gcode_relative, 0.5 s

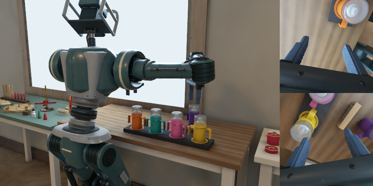R 311 -417 211, 1 1 -100, 71 70 1, 70. L 309 -38 212, 0 -1 -100, -100 -2 0, 69. Base. Camera -849 -816 483, 83 52 -19, 53 -85 0

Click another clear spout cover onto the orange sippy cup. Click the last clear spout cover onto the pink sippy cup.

T1 G91 G1 X14.2 Y-18.1 Z7.7
T2 G91 G1 X14.2 Y17.8 Z7.9 A0.1 B-0.4 C0.0 S69.5
